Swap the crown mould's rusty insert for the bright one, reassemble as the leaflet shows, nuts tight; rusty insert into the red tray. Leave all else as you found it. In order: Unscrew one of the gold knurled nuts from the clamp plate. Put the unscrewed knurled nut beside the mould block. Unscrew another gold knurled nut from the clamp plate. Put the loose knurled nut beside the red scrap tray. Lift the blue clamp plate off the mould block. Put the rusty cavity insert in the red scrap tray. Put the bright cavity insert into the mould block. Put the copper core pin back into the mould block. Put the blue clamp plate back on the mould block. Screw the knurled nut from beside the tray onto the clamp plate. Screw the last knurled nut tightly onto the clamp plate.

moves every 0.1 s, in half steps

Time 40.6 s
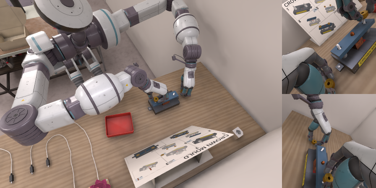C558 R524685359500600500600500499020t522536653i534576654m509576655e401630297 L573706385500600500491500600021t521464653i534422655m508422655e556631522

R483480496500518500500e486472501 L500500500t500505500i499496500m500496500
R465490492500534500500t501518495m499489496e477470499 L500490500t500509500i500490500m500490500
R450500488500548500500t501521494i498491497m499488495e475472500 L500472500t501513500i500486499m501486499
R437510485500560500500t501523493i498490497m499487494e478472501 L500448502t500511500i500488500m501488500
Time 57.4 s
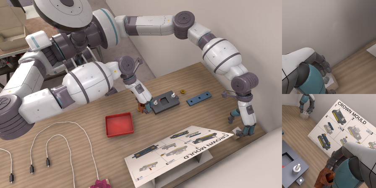C558 R502681345501600499566499425040t522528653i534587654m509588654e390617297 L628691322502600497463504593049t522466653i534397654m509397655e564630448

R387504435502474501500e336534468 L445488538498558500500t500498500
R389506434500476502500e334536479 L445500534500562502500
R394512437500478502500e341540491 L446502534501564504500t500498500
R421536454500482502500e380546497 L446502534501564504500
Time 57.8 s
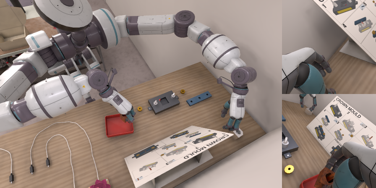C558 R482682333500600499578499437040t522528653i534587654m509588654e355625292 L617690329502600497500503600047t522465653i534397654m509397655e566635457

R450562471502488501500e428548499 L447502536500564502500
R479572489e470538497 L449502535500564502500t499499500
R495562497e495530495 L449506535501564504500
R502542501e505522495 L447504536501564504500t500499500
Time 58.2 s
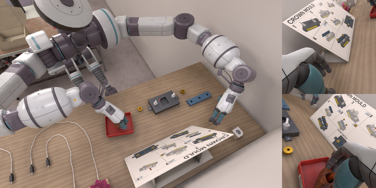C558 R472697327500600501582501443040t521528653i534587654m509588654e345634292 L604691337500600496551503586045t521463653i534397654m509397655e567640458

R500524502e503510497 L445502534503564503500t500499500
L445500534502564501500t500498500
R498500500 L445502534502562501500
R500498500 L448506533502560501500t500498500
